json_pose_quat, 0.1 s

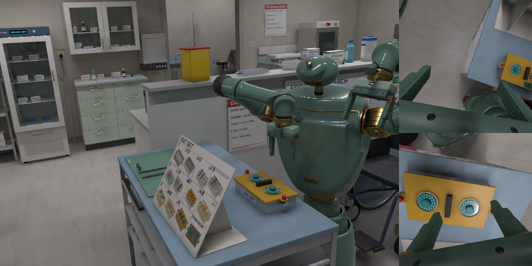R 393 -34 190, 5 0 -100, 12 99 1, 80. L 477 262 388, 41 -18 -90, -38 -93 1, 110. Base. Camera 1574 504 679, -75 -60 -29, -61 79 -5
{"right": {"position": [0.393, -0.034, 0.190], "rotation": [0.025, 0.060, 0.998, 0.002], "gripper": 0.080}, "left": {"position": [0.477, 0.262, 0.388], "rotation": [0.048, 0.955, -0.187, 0.224], "gripper": 0.110}, "base": [0.000, 0.000, 0.000]}

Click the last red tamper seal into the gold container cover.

{"right": {"position": [0.379, -0.043, 0.188], "rotation": [0.001, 0.061, 0.998, -0.002]}, "left": {"position": [0.477, 0.262, 0.389], "rotation": [0.047, 0.955, -0.187, 0.224]}}
